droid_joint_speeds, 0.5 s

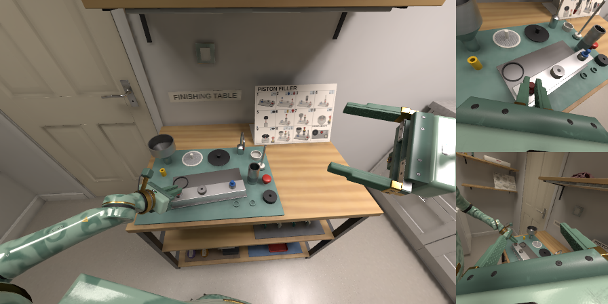R joints 22 48 -1 136 -90 60 -64, 377 -134 445, 30 95 -7, 89 -25 39, 110. L joints -8 56 -23 123 24 -40 -134, 415 268 91, 74 -28 -62, -36 -93 0, 12. Torso joints 388. Base. Camera 128 16 627, 69 14 -71, 20 -98 0

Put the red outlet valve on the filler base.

[0.00, 0.00, 0.00, 0.00, 0.00, 0.00, 0.00, 0.00, 0.00, 0.00, 0.00, -0.01, -0.01, 0.01, 0.00, 0.75, 0.000, 0.000, 0.000, 0.000]
